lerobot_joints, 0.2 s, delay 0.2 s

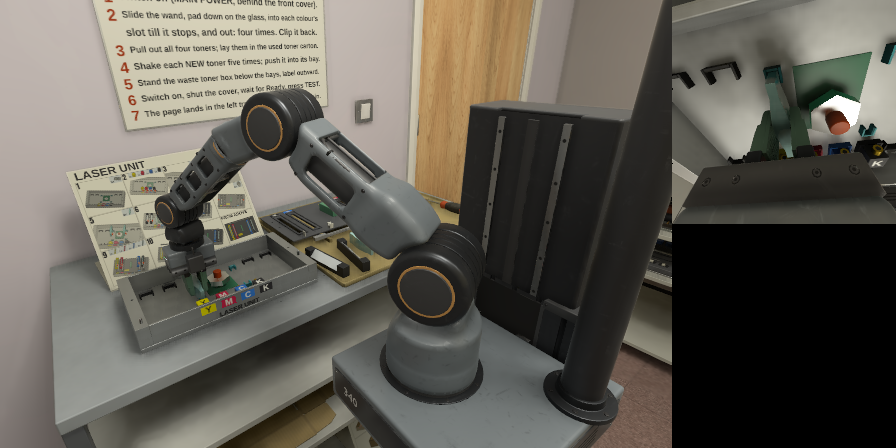R joints 63 45 83 0 51 24, 298 -477 34, 0 0 -100, -100 -4 0, 17. Torso joints 496. Base. Camera 428 312 495, -50 -77 -40, -83 55 -4
{"j1.pos": 63.5, "j2.pos": 45.5, "j3.pos": 83.2, "j4.pos": 0.1, "j5.pos": 51.4, "j6.pos": 24.0, "grip.pos": 18, "t1.pos": 495.8, "forward.pos": 0.0, "left.pos": 0.0, "turn_left.pos": 0.0}

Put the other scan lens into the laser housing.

{"j1.pos": 63.5, "j2.pos": 45.5, "j3.pos": 83.2, "j4.pos": 0.1, "j5.pos": 51.4, "j6.pos": 24.0, "grip.pos": 34, "t1.pos": 495.8, "forward.pos": 0.0, "left.pos": 0.0, "turn_left.pos": 0.0}
